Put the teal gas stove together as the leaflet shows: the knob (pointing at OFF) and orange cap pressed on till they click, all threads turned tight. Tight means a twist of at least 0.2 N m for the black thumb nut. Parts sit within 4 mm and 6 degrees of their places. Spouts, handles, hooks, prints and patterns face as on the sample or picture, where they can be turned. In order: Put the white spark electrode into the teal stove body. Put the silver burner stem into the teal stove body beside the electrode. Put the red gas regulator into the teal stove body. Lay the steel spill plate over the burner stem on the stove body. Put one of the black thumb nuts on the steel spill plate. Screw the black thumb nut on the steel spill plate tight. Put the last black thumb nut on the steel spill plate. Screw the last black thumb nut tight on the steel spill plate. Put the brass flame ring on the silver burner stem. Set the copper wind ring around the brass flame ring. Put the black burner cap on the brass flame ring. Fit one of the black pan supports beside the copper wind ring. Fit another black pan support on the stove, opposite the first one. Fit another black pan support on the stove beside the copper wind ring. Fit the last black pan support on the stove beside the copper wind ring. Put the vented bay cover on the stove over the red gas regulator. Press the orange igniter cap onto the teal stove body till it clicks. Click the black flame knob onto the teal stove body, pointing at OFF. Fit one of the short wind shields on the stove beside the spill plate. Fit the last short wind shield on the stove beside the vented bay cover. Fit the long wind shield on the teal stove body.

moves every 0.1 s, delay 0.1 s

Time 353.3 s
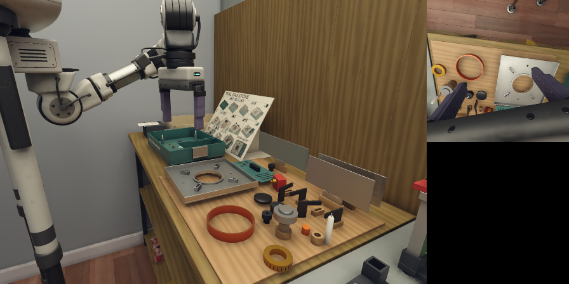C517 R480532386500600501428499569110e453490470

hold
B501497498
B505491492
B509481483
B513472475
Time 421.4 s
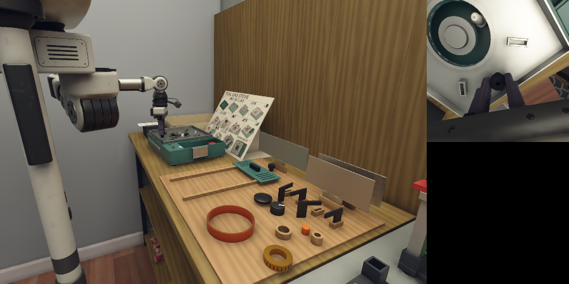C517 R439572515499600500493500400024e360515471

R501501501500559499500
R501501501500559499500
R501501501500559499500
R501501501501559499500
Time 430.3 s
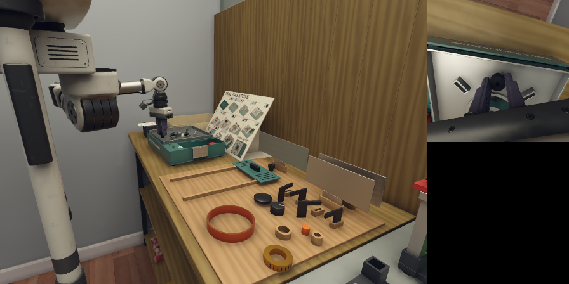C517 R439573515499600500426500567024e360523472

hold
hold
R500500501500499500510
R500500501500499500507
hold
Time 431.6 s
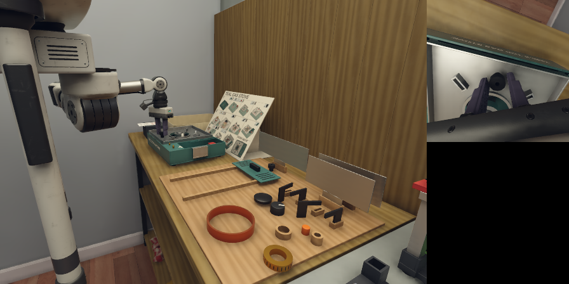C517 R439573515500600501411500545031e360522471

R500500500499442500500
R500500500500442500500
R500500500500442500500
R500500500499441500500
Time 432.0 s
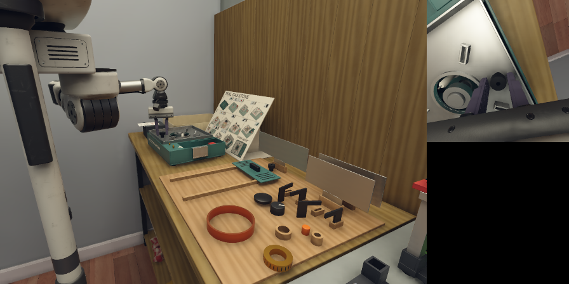C517 R439573515499600501406500466031e360521471

R500500500499441500500
R500500500500442500500
R500500500500442500500
R500500500500441500500e499497499
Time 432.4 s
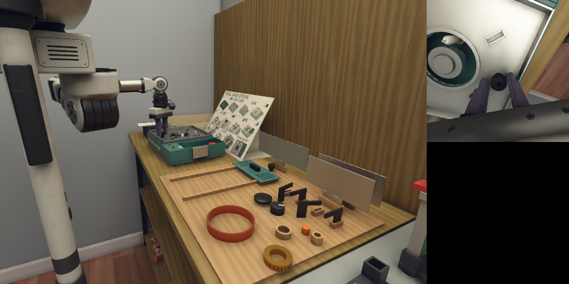C517 R439573515499600500461500408031e360518471

R500500500499441500500
R500500500499442500500
R500500500500442500500
R500500500500441500500
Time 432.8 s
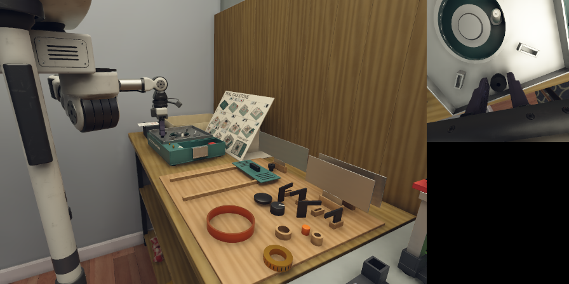C517 R439573515500600499541500409031e360516471

R500500500500441500500
R500500500500442500500
R500500500500442500500
R500500500499442500500
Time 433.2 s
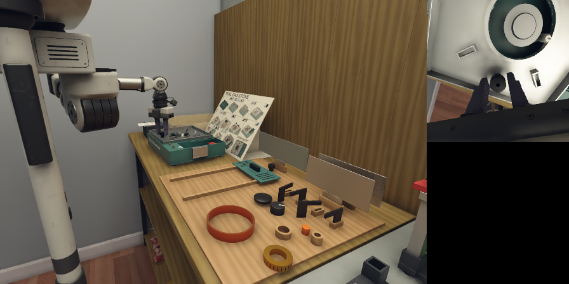C517 R439573515500600500595500468031e360512471

R500500500499441500500
R500500500500441500500e500492498
R500500500500442500500
R499500500500442500500
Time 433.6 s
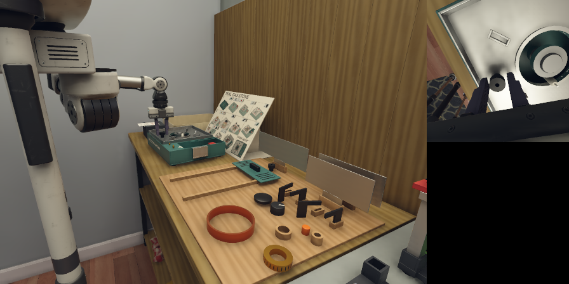C517 R439573515500600500588500548031e361508470

R500500500499441500500
R500500500499441500500
R500500500500442500500
R500500500500446500500
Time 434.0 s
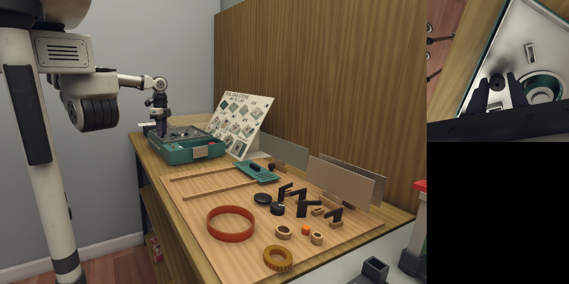C517 R439573515500600500525500597031e362503469

R500499500500464500500
hold
hold
R500500500500500500469
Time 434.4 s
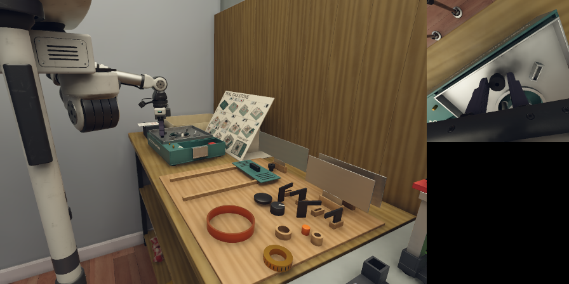C517 R439573515500600501483499599031e363499468

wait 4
R500500501
hold
hold
R500500501500523500500e497510502
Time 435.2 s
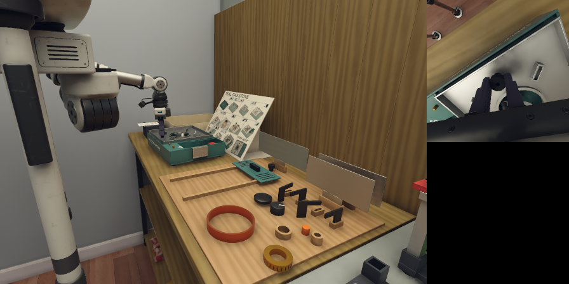C517 R439573515500600500483500599023e363499468

R500500501500546500500
R500501501500558500500
R500501501501559500500
R500501501501559499500
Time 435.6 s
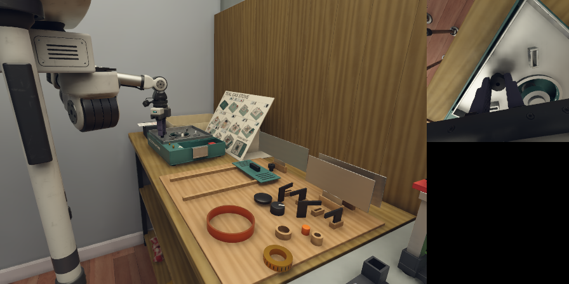C517 R439573515500600500533500595023e362503469

R500501501501559499500
R500501502501558499500
R501501502501558499500e498515502
R501501501501559499500
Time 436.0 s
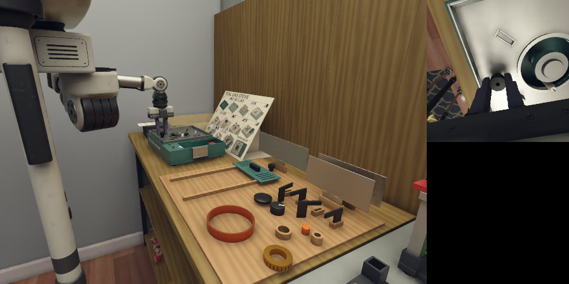C517 R439573515500600499592501540023e361507470

R501501501501559499500
R501501501501559499500
R501501501501559499500
R501501501501559499500
